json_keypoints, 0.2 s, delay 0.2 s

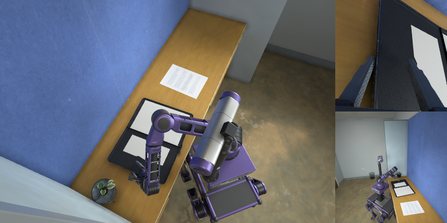R 111 518 785, 72 27 -64, 63 -65 43, 58. Camera -310 402 2100, 47 -13 -87, -33 -94 -4
{"arm": {"points": [24.3, 485.7, 861.2, 86.3, 543.5, 767.8, 135.0, 492.7, 801.2]}}

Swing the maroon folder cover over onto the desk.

{"arm": {"points": [11.5, 495.4, 862.1, 73.6, 553.2, 768.7, 122.2, 502.5, 801.9]}}
